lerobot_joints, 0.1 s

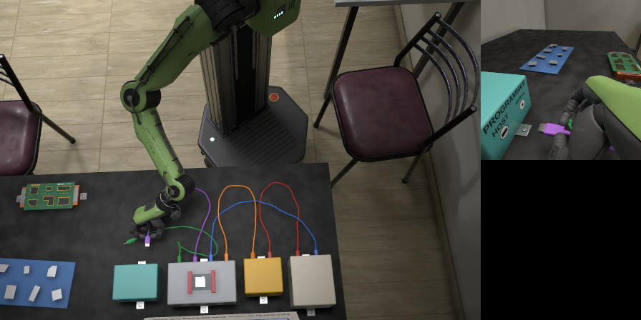R joints -18 51 82 -74 153, 302 -652 48, 41 -39 -83, -64 -77 4, 4, tips 18 32 107, 19 58 109, 6 45 62, -10 43 55. Torso joints 744. Base. Camera 742 -588 1471, -31 21 -93, 60 80 -2
{"j1.pos": -18.0, "j2.pos": 51.1, "j3.pos": 81.5, "j4.pos": -73.7, "j5.pos": 153.2, "grip.pos": 4, "thumb_x.pos": 17.8, "thumb_y.pos": 32.4, "thumb_z.pos": 107.0, "index_x.pos": 19.4, "index_y.pos": 58.4, "index_z.pos": 109.1, "middle_x.pos": 6.1, "middle_y.pos": 44.6, "middle_z.pos": 62.5, "ring_x.pos": -10.3, "ring_y.pos": 42.6, "ring_z.pos": 55.3, "t1.pos": 744.0, "forward.pos": 0.0, "left.pos": 0.0, "turn_left.pos": 0.0}

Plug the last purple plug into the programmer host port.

{"j1.pos": -13.9, "j2.pos": 49.9, "j3.pos": 75.8, "j4.pos": -66.8, "j5.pos": 146.6, "grip.pos": 0, "thumb_x.pos": 19.8, "thumb_y.pos": 44.4, "thumb_z.pos": 100.6, "index_x.pos": 20.9, "index_y.pos": 45.4, "index_z.pos": 101.1, "middle_x.pos": 6.1, "middle_y.pos": 44.1, "middle_z.pos": 62.8, "ring_x.pos": -10.3, "ring_y.pos": 43.6, "ring_z.pos": 55.3, "t1.pos": 744.0, "forward.pos": -0.1, "left.pos": 0.0, "turn_left.pos": 0.0}
